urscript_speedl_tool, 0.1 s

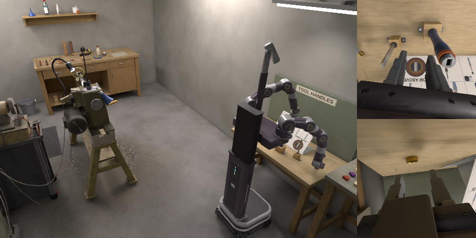R 1268 1467 1761, 54 57 61, -75 0 66, 48. L 1042 1244 1979, 4 100 2, -31 -1 95, 36. Base. Camera 1524, 0 49 87, 100 0 0

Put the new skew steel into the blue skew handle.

speedl(in_tool([0.000, 0.000, 0.000, 0.00, 0.00, 0.00]), a=5) # right
rq_move(124) # right
speedl(in_tool([-0.113, -0.173, 0.079, 0.00, -0.12, -0.33]), a=5) # left
rq_move(157) # left
set_base([0.000, 0.000, 0.00])
